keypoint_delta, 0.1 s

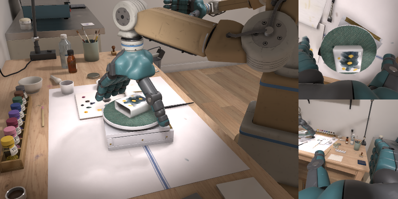R 148 237 1494, -87 7 -49, -50 -13 86, 156, tips 0 -96 181, 43 93 184, 14 93 184, -14 93 184, -43 93 184. L -43 379 704, 0 100 0, 67 0 -74, 156, tips 0 123 161, 43 -120 166, 14 -120 166, -14 -120 166, -43 -120 166. Camera 460, 0 45 89, 100 -1 0

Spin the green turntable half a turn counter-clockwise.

R500500500500500500500500500 L500496500t500500500i500499499m500499499r500499499l500499499
